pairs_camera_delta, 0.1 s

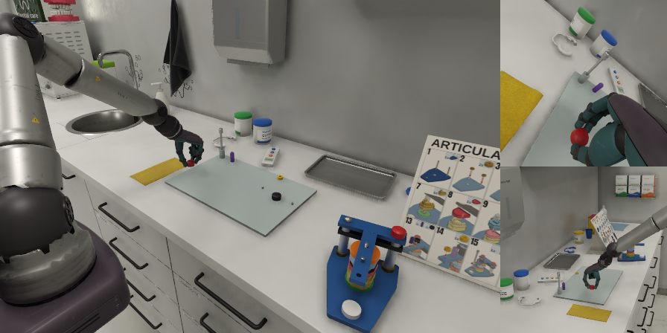R -208 -19 1037, 0 88 48, 68 -35 65, 21, tips 15 27 125, 24 62 125, 6 65 125, -10 40 60, -21 40 54. Base. Camera 549, -1 -88 -48

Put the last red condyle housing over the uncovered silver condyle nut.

position x=+57 y=-15 z=-66 rotation rx=-0.1 ry=+0.0 rz=+0.1 grip=-15 thumb thumb_x=+0 thumb_y=+8 thumb_z=-2 index index_x=-1 index_y=-4 index_z=-1 middle middle_x=+0 middle_y=-4 middle_z=-1 ring ring_x=+0 ring_y=+0 ring_z=-1 little little_x=+0 little_y=+0 little_z=+0 | base forward=+0 left=+0 turn_left=+0.0
